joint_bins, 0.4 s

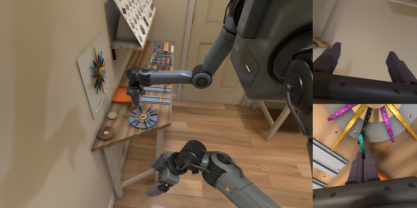R joints 12 1 6 74 21 -87 13, 490 -318 46, -1 -1 -100, 63 78 -1, 6. L joints -18 46 -44 130 31 -63 31, 330 210 156, 56 0 -83, 0 100 0, 94. Torso joints 670. Base. Camera 305 520 794, 5 -74 -67, -100 -9 3

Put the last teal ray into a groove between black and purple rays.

130 122 120 122 140 133 144 0 128 128 128 128 128 128 128 255 128 128 128 128
